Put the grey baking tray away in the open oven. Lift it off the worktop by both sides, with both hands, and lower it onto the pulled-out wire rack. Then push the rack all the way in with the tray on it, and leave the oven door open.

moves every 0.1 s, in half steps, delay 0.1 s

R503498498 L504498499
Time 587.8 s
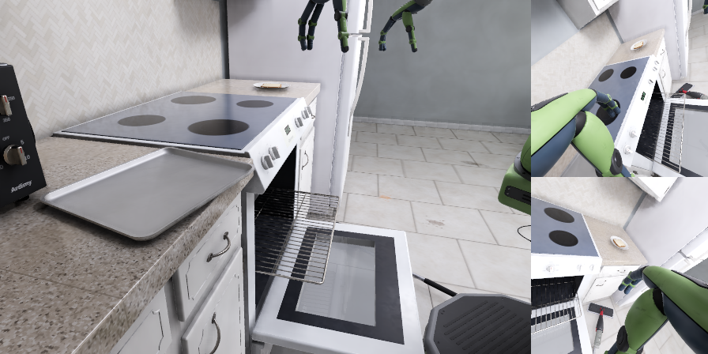C524 R611515567500600500452500588118t515472641i523610644m506610644e716447516 L529509459500600500548500412118t515527641i523390644m506390644e624437398

Li499500500m500502500
Li497500500m499521499
Li495500500m498554481
R503498501 L502496499i494500500m500567457
Li495500500m502549443
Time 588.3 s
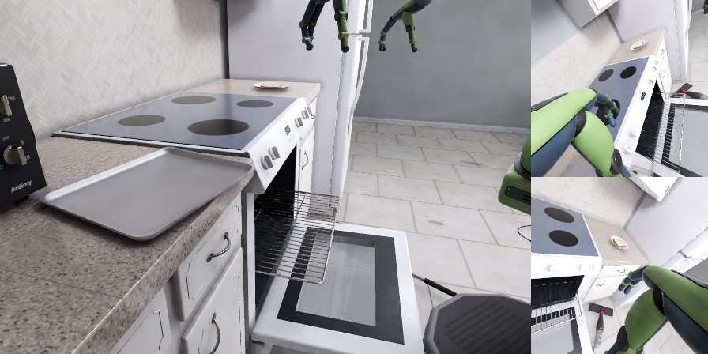C524 R611515567500600500452500588118t515472641i523610644m506610644e716447516 L529509459500600500548500412095t515528641i518390644m504445623e624437398

hold
hold
Lm500501494
hold
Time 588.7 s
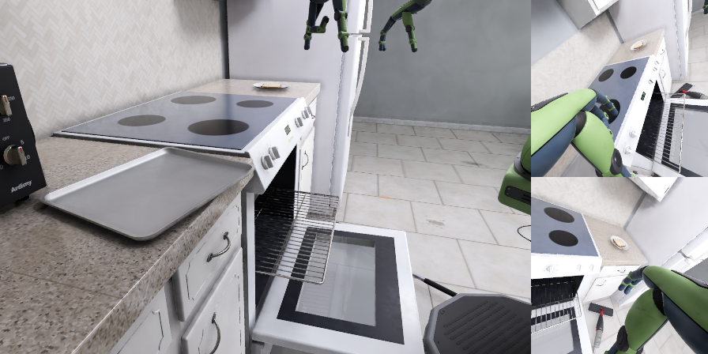C524 R611515567500600500452500588118t515472641i523610644m506610644e716447516 L529509459500600500548500412085t515528641i515390644m507466582e624437398

Ri499500500m500498500
Ri497500500m499475497
Ri495500500m498442479
Ri494500500m500432451
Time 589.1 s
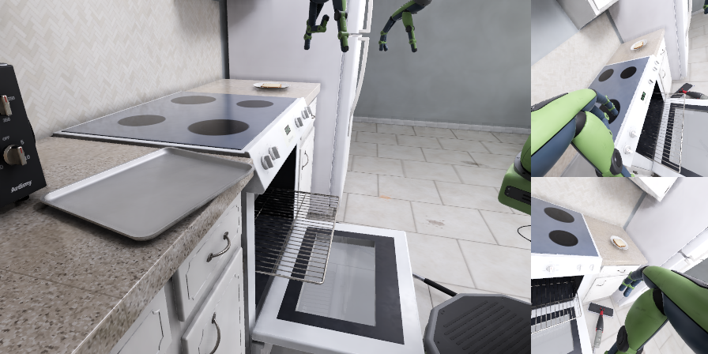C524 R611515567500600500452500588108t515472641i520610644m505579638e716447516 L529509459500600500548500412085t515528641i515390644m506467581e624437399

Ri495500500m502454449
Rm502483463
hold
Rm500499493
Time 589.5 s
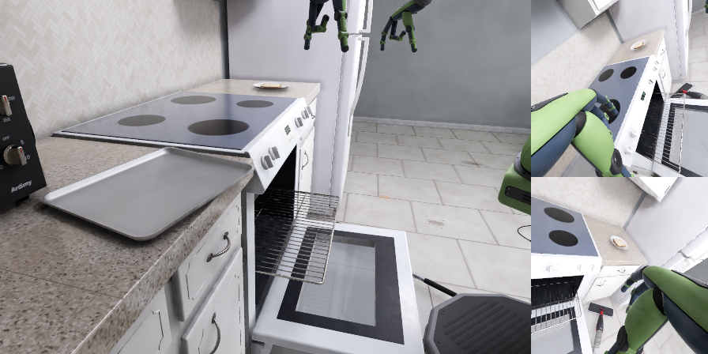C524 R611515567500600500452500588085t515472641i515610644m506534584e716447516 L529509459500600500548500412085t515528641i515390644m506467581e624437399

Rt500501500i500499500 Lt500499500i500501500
R498502489503496501500t500506502i500494500 L499502496500496500500t500494502i500506500
R492506477507490503500t500511502i500488500 L492508491500488500500t500489502i500512500
R481514457512480504500t500511504i500488500 L480516484501478497500t500489504i500512500
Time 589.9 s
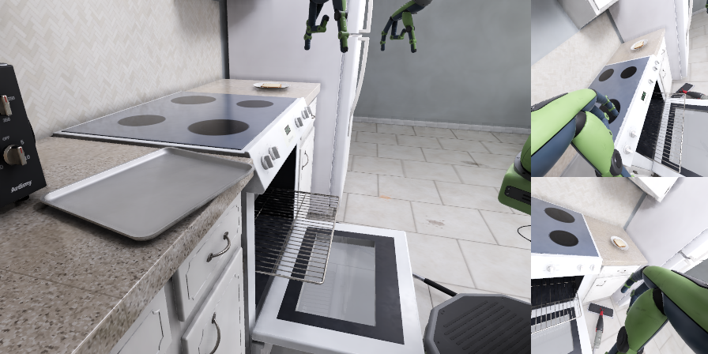C524 R611516566500600501451499587075t515479643i515604644m506533581e716447516 L528509458501600500549500413075t515521643i515396644m506467581e624437399

R473520441519472507500t500512501i500488500 L467524479499470496500t500488501i500512500
R464526428523464506500t500509499i500488500 L458530473499464496500t500492503i500503501
R460530418526460507500t500505498i500488500 L453534469499458496500t500486501i500514501m500500497
R457532413527456508500t500505500i500488500 L452536467499456496500t500504498i500503500m500500501
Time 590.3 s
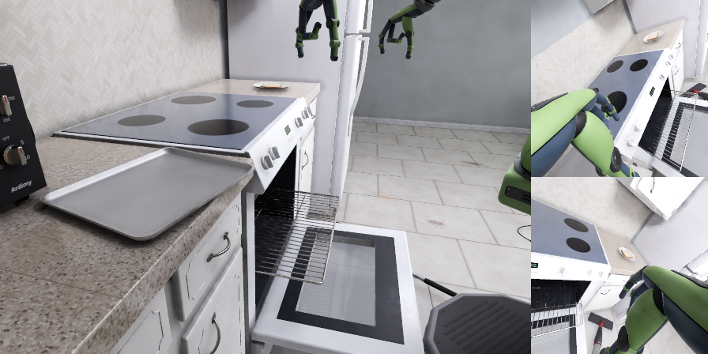C524 R605519557496599512437488577054t515491643i515587644m506533581e716445511 L522514455503600500564498423056t515508646i515408645m506466580e621437400

R455534410527456508500t500506501i500488500 L451538465501454494500t500505499m500500501
R454534408529456507500i500488500 L451538465501452494500t500502496
R453536407529456507500t500507499i500488500 L451538465499452496500t500488503i500511499m500500498
R452536405529456507500t500507501i500490500 L451540465501452497500t500478504i501524497m500500496
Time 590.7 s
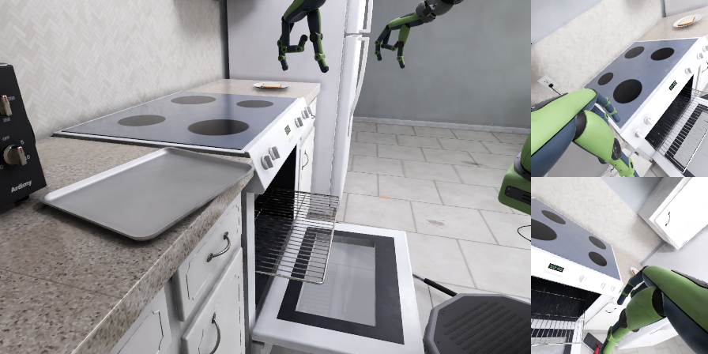C524 R595525542486595527420473554040t515497644i515570644m506533581e714443504 L513521449507600502583495445049t515505647i515417644m506467580e617438403

R452538405529456507500t500511502i500495500 L452538464501452497500t500501499i500497500m500500501
R452538405530456506500t500512502i500497500 L452540464502452499500t500507496m500500502
R452538402530456506500t499511501 L454540463502450499500t500510495
R451540400530456506500t499511500 L456542462500450500500
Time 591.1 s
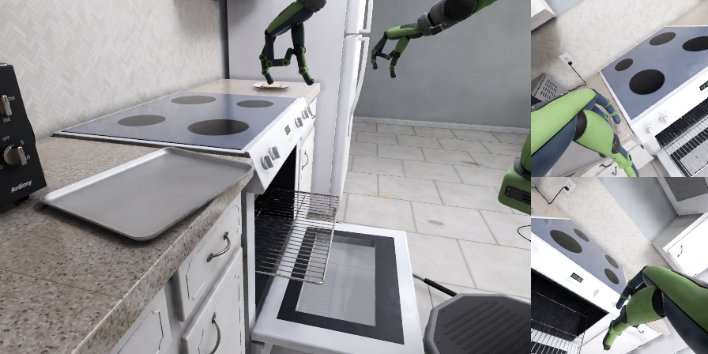C524 R588530530477590537412465532027t516508646i515566644m506534581e708444496 L506527444508600504594494465055t515508644i515410644m506467581e612440405

R448538400530456506500t499501500i500496499m500499499 L457540464500450500500
R446540399530456506500t499501500m501499496 L457542461500450500500
R444540400532456508500t499504500i500501500m500499500 L457542461500448500500
R444540400532456508500t499505501i500499500m500499500 L457542461501448502500
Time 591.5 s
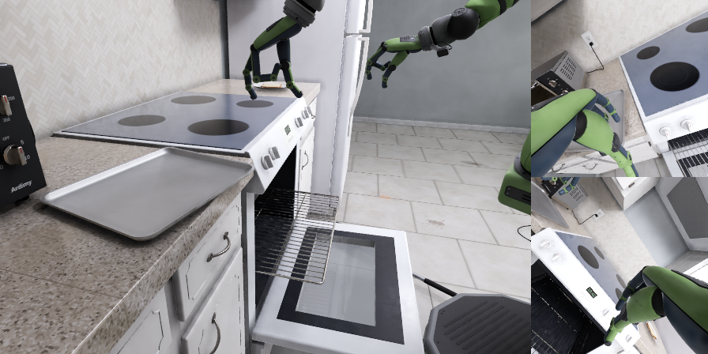C524 R578536515465582545409459504022t516511646i515563643m506534580e701447495 L499534438507600506599493492055t515508643i515409644m506467581e606442407

R444542400532458508500m500499497 L457542461501448502500
R444540400532458508500t499500500i500501500m500499501 L460544462502448503500
R443542399532458508500t499503500i500499500m501499499e436546490 L462544460501448504500
R442542397533458507500m501500497 L462544460501446504500
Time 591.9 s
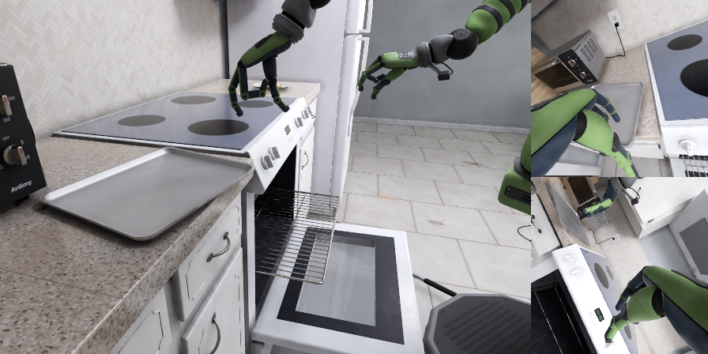C524 R567544498450571549413458473020t516514647i515563643m506534580e692454495 L491542432504599509597494524055t515508643i515409644m506467581e600445410

R441542395533458507500m501500496 L464544459501446504500
R441542400532460505500t499501499i500503500m500499501 L465542461501448504500
R444540408530462506500 L469540463501452504500
R447538413528464506500e440574532 L472538465501454504500
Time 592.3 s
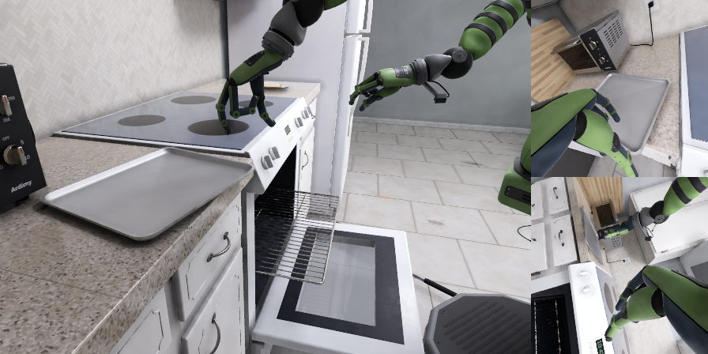C524 R556550482438561549423463448020t516515647i515565643m506535580e682462492 L485549426499599510587495549055t515508643i515409644m506467581e594448415

R452538417526468507500e441598585 L474534467499456506500
R454534423525470505500e439632629 L476534468499458506500
R455528429523472506500e441666647 L477530472499462506500
R457522435520474506500e447694641 L480530473501464504500
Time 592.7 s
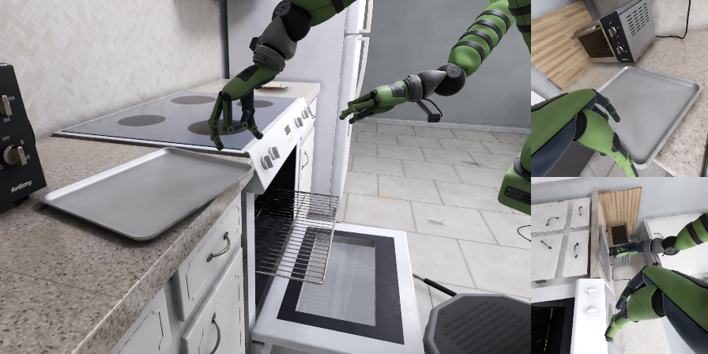C524 R549555471430554546432469433020t516516647i515565643m506535580e673479506 L481554422495599510575497566055t515508643i515409644m506467581e588452419

R459518441520476506500e452718620 L482528473501466504500
R458518444520476506500e457736588 L481528474501466504500
R458518444522476507500e466726551 L482528473499466506500
R458522447522476507500e472686512 L481528474499466506500
